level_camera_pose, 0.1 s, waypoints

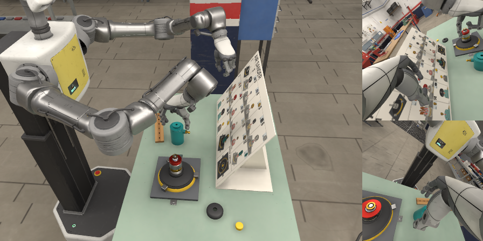R -54 727 805, 0 100 0, -90 0 44, 77, tips 11 4 134, 26 99 136, 7 96 136, -11 43 71. L 150 656 1046, 0 100 0, -42 0 91, 15, tips 16 -29 122, 18 -72 124, 7 -47 80, -11 -44 71. Base. Camera 910, -3 66 75, 100 4 0
R487682451500600500410500544077t500500500i500500500m500500500r500500500 L538664511500600500458500591015t500500500i500500500m500500500r500500500 B500500500

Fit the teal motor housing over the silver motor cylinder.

R487684462500600500404500529053t501522499i499490500m500490499r500501497 L537664511500600500458500591014
